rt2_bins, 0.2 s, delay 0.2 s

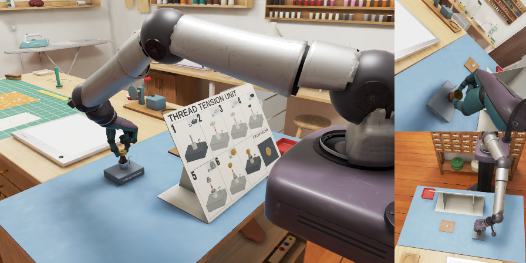R 725 0 93, 0 0 -100, 14 -99 0, 11, tips 15 28 123, 15 64 125, 6 44 69, -10 40 61, -21 39 55. Base. Camera -49 541 546, 60 -70 -39, -76 -65 -1

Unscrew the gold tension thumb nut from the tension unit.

0 128 128 128 129 127 206 255 128 129 127 128 128 128 128 128 127 128 128 128 128 129 127 128 128 128
